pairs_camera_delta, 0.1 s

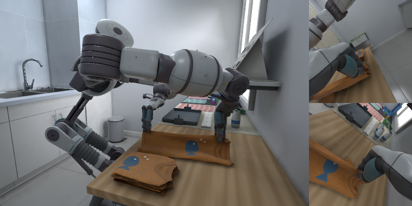R 276 145 737, -6 100 1, 28 0 96, 0, tips 21 44 154, 30 63 155, 7 64 154. L -36 122 832, -12 98 -18, 26 20 94, 0, tips 20 -48 153, 30 -62 155, 7 -63 154. Base. Camera 358, 1 -98 -19

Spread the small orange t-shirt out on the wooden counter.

R: position x=+1 y=+2 z=+2 rotation rx=-0.4 ry=+0.0 rz=+0.1 thumb thumb_x=+4 thumb_y=+36 thumb_z=-16 index index_x=-2 index_y=-26 index_z=-12 middle middle_x=+0 middle_y=-11 middle_z=-6 | L: position x=+1 y=+2 z=+3 rotation rx=-0.3 ry=+0.0 rz=+0.1 thumb thumb_x=+6 thumb_y=-35 thumb_z=-16 index index_x=-1 index_y=+23 index_z=-12 middle middle_x=+0 middle_y=+11 middle_z=-6
